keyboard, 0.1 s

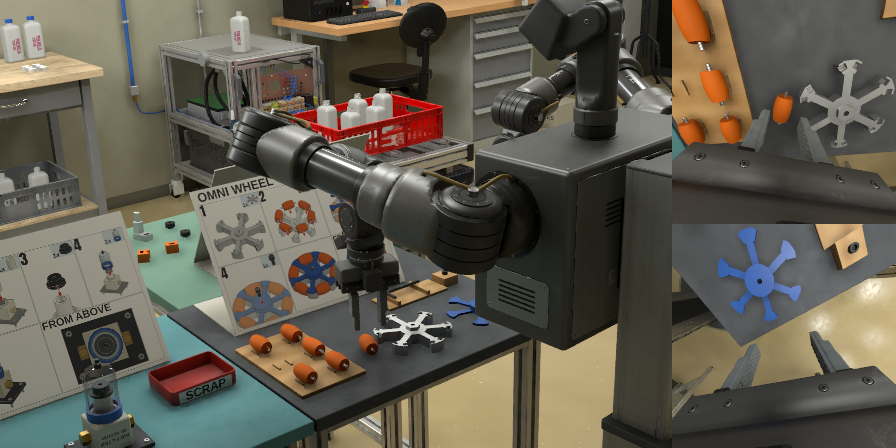R 330 745 1847, 0 100 0, -34 0 94, 70. L 23 794 1636, 0 100 0, 96 0 29, 40. Base. Camera 1697, -2 34 94, 100 5 0

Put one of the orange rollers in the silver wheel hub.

L> a1 f3
